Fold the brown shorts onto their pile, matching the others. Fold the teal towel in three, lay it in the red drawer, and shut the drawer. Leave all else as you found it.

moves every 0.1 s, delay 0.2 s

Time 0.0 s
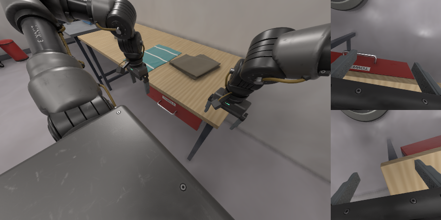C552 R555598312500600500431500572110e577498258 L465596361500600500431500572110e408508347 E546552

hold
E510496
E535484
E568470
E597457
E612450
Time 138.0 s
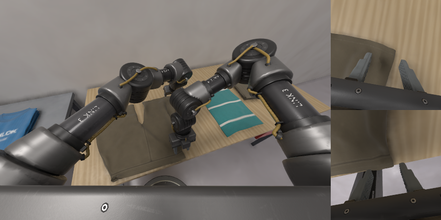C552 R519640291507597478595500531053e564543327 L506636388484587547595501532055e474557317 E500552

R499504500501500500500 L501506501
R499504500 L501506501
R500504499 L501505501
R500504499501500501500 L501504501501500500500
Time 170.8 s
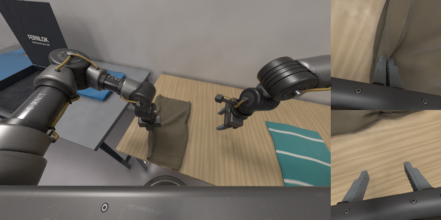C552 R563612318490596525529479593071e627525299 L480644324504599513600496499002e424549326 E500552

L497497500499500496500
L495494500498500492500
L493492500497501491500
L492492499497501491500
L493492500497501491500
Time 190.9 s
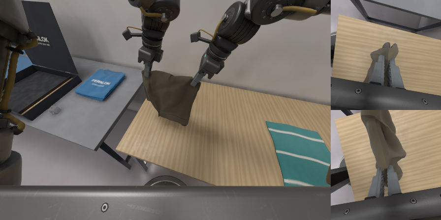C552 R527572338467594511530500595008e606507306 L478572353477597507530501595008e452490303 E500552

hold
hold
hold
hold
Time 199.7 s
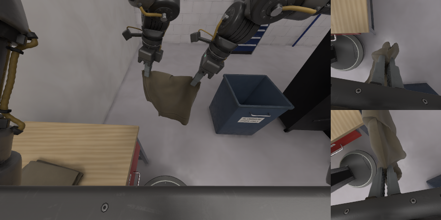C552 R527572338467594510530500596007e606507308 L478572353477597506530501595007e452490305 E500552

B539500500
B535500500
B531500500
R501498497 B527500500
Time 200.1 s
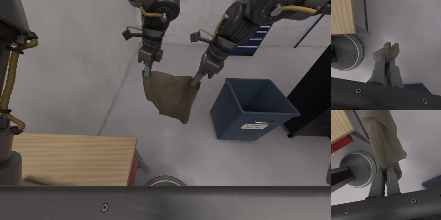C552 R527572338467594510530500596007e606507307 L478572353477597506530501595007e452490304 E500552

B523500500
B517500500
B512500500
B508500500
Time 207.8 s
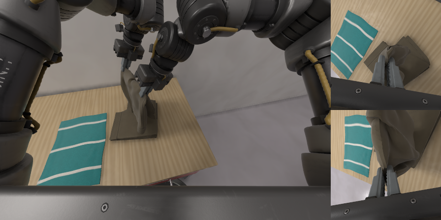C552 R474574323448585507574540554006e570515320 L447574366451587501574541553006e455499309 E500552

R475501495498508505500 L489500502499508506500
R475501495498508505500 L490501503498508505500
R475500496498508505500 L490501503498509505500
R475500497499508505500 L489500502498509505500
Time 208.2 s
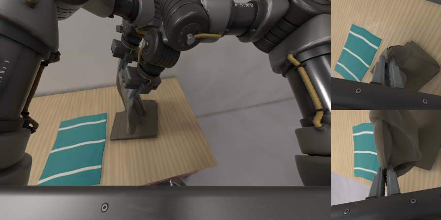C552 R462575321444582511577547543006e561517321 L442575367445583506577548543006e454498309 E500552

R475500496499508505500 L489499502499508505500
R475500495498508506500 L489500502499508505500
R474501497498506506500e481504499 L486501501499507506500
R473501498499505506500 L483501501499505507500
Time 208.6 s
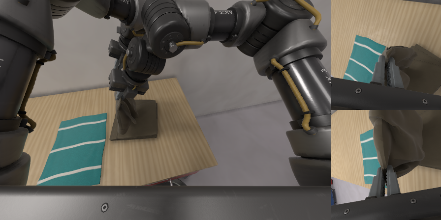C552 R451575319440578516578553533006e552519321 L437575368440579512578554531006e452497309 E500552

R473501498500505507500 L482501500500504507500
R473501498499504507500 L482501500500505507500
R473500498499504507500 L482500500500505507500
R473500498500504507500 L483500500500504507500
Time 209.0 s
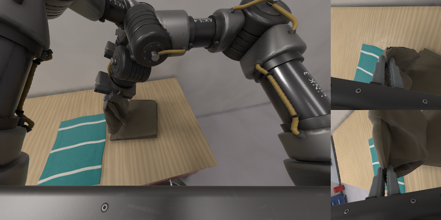C552 R439576318434572520575561526006e544522321 L430576369434573516575562525006e448498310 E500552

R473501498500504507500 L483501500500504507500e488504504
R475501498499504507500 L484501500499504506500e488503503
R485500498 L490500500499503504500e493501501
L497499500
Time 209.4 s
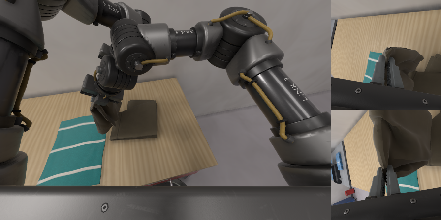C552 R428577318429566523570568521006e535527320 L422577369428567520570569520006e444499311 E500552

R501498499
hold
hold
L499500500
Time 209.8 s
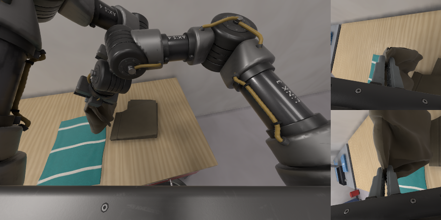C552 R425577318427564524569570519006e534527320 L420576369427565521568571518006e443499312 E500552

L498500500
R500499498 L499500499
hold
hold
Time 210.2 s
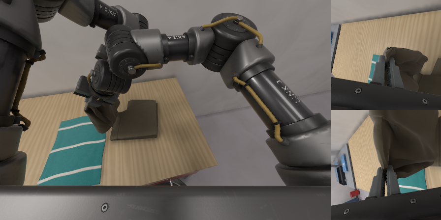C552 R425577318427565524569570520006e535527319 L420577369427565521568571518006e443499311 E500552

hold
hold
hold
hold
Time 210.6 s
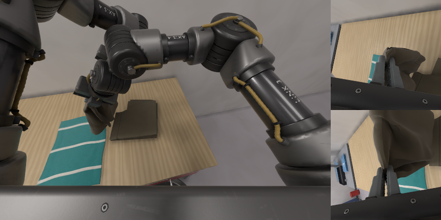C552 R425577318427564524569570520006e534527319 L420577369427565521568571518006e443499311 E500552

L500499500
hold
hold
hold
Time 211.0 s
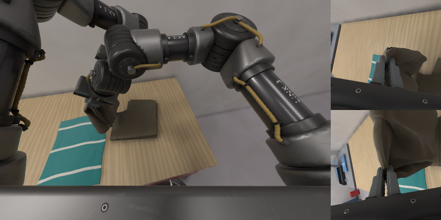C552 R425577318427564524569570520006e534527319 L420577369427565521568571518006e443499312 E500552

hold
hold
hold
hold
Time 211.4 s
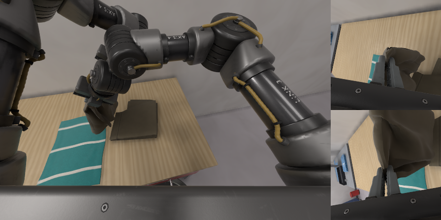C552 R425577318427564524569570520006e534527319 L420577369427565521568571518006e443499311 E500552

hold
hold
hold
hold
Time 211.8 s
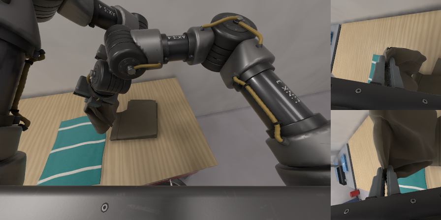C552 R425577318427564524569570520006e534527319 L420577369427565521568571518006e443499311 E500552

hold
hold
hold
hold
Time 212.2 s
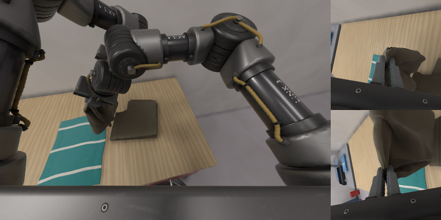C552 R425577318427564524569570520006e534527319 L420577369427565521568571518006e443499311 E500552

hold
hold
hold
hold
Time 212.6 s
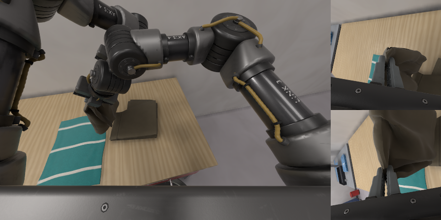C552 R425577318427564524569570520006e534527319 L420577369427565521568571518006e443499311 E500552

hold
hold
hold
hold
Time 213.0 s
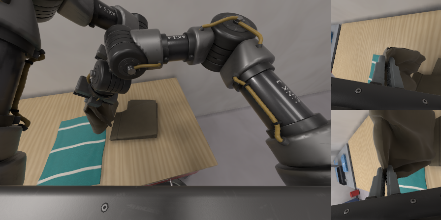C552 R425577318427564524569570520006e534527319 L420577369427565521568571518006e443499311 E500552

hold
hold
R502507500 L502507500
R504514500500501499500 L504514500501500499500
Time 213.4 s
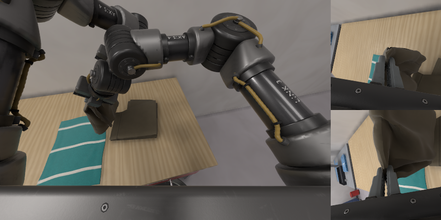C552 R425577318427564524569570520006e534527319 L420577369427565521568571518006e443499311 E500552

R505517500 L505517501501500498500
R504517500500500499500 L504516501
R504517500500500499500 L504516500500501499500
R505516499 L505516500500501499500
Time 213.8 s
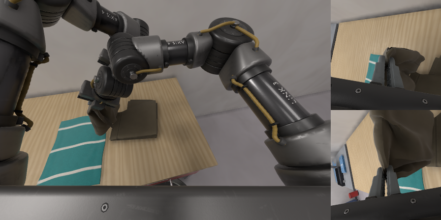C552 R426583318429565525570569519006e535531320 L422583369428566521570569519006e443503314 E500552

R505517499500500499500 L505517500500500498500
R505518500500500499500 L506518501501500498500
R506519500500500498500 L506519501501501499500
R506519500 L506519501501501499500
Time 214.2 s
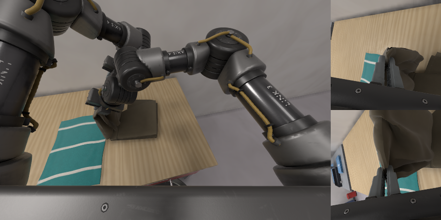C552 R428590318430567525571568519006e535536322 L423590369430568522571568519006e443507316 E500552

R506518500500501499500e502509502 L506518500501501499500
R507518500500501499500e501509502 L507518500501501499500
R511515500500500499500e507508503 L511515501501501499500
R515513500499500498500e511505503 L516513501501501498500
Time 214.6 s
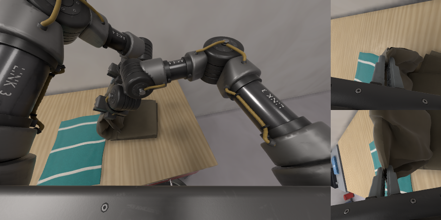C552 R431599318431568526573566519006e536541322 L426599369431569523573566519006e444513318 E500552

R518510501 L518510502
R518510501500500499500 L518510502500501499500
R517511501500500498500 L517511501501501499500
R516512500 L516511501501501498500
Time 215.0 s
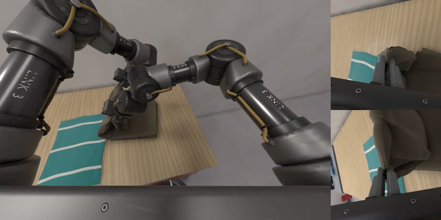C552 R437604319433570525574565518006e542543324 L433604370433570525574564519006e449517319 E500552

R515512501500500499500 L515512501
R514512501500500498500 L514512502501500499500
R514513501 L514512502502501499500
R514512500500501499500 L514512501502501498500
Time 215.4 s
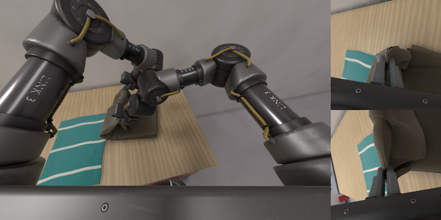C552 R444609319434571526575563519006e547546325 L440609370435571526576563519006e453521320 E500552

R513512500500501499500 L513512501
R513513500500500498500 L513513501501501499500e512508499
R514513501500500498500 L513513501501502499500e510509500
R514512501 L513512502501501498500e506508500
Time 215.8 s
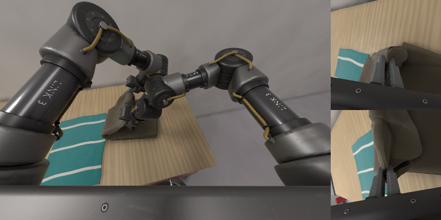C552 R450615320436572526577561518006e551549326 L445615371436572528577561519006e458526320 E500552

R513513500500500498500 L513512501502501498500
R513512500500500498500 L513512501
R513512501 L513512501501501499500
R514512501500501499500 L514513502501501499500
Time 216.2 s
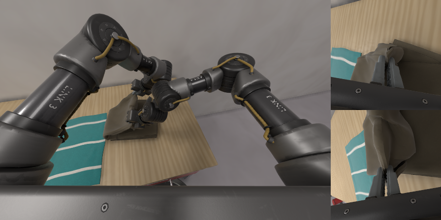C552 R455621320438574527579559519006e555553326 L451620371438573530579559519006e461530320 E500552

R514513500500501498500 L514512502502501498500
R513512500499500498500e508502500 L513512501
R512512500500500498500 L512512501501501498500e502516502
R512512500500500498500 L512513501501501498500
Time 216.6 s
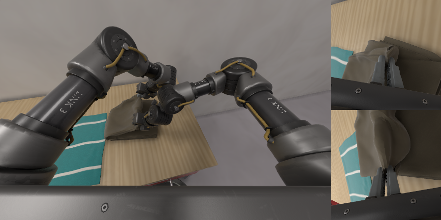C552 R461626321440575527580557518006e559556327 L457626372440573532580557520006e465536320 E500552

R513512501500500498500 L511512502502501498500
R513512501500501498500 L513512501502501498500
R513512500500501498500 L513511501501501498500
R513512500500500498500 L513512501501501498500e505514499
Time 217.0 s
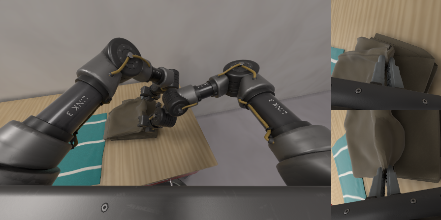C552 R467632321442577527581555518006e563559326 L462632373442574534582554520006e467542320 E500552

R513512501500500498500 L513512501502501498500e502515500
R513513501499500497500e505504498 L513513501e503516499
R513512501e508505498 L513512502501501499500e505517499
R512511500500501498500 L512511501501502498500e502515500
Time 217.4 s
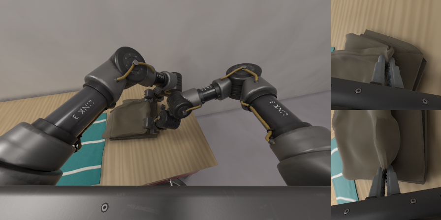C552 R472637322444578528583553517006e567561326 L468636373445575536583552520006e469548320 E500552

R508507500 L508507501
R503504500500500499500
hold
R502502500
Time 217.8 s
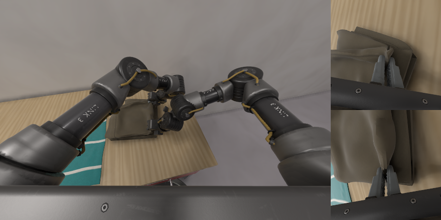C552 R476641322446579528584551517007e569564326 L472640374446576537584550519007e470553319 E500552

hold
R504500500 L503499500
R507497499499500498500 L505497499501500499500
R508496499 L507497499
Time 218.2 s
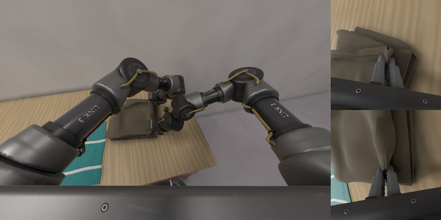C552 R476640322446579528584552517007e570563326 L472640374446576537584550519007e471552319 E500552

R508496499500500498500 L507497499
R507498499 L506498499
R506500498 L506499499501500499500
R506501498 L506501498
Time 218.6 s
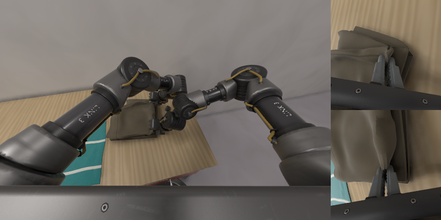C552 R479639322447580528585550517006e571561326 L474639373447576537584550520006e472552318 E500552

R507501498 L506501498501500500500
L504501499
L502500500
hold
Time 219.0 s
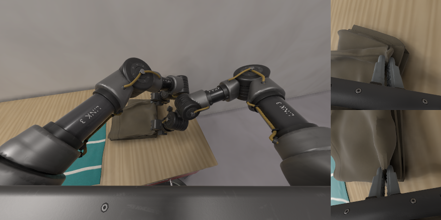C552 R482639321447580528585550517006e574561326 L477639372447575538585549520006e474553318 E500552

hold
R500500500500500500526 L500500500500501499525
hold
L501500500500500500500
